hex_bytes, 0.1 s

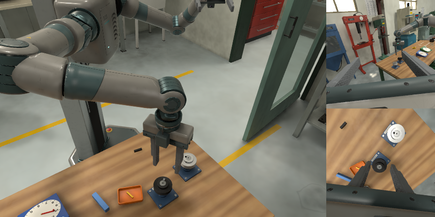R 16 585 441, -1 100 -2, 91 0 -41, 60. L 230 304 1055, -3 7 -100, -100 2 3, 128. Camera 716, 1 64 77, 100 -1 0

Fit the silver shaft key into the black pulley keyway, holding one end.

8037FD7D7800800800879800800800800800800000
